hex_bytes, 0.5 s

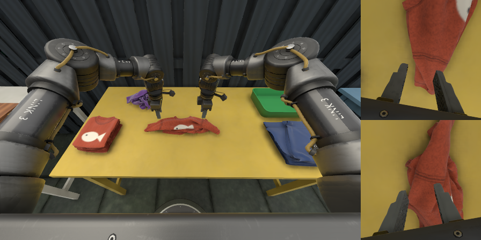R 134 514 490, 0 100 0, 0 0 -100, 40. L -124 515 486, 0 100 0, -1 0 -100, 40. Base. Camera 1418, 0 76 65, 100 0 0

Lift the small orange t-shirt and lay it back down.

7BD7A19557F381F802A398C47969567F97E47FFA35800800800
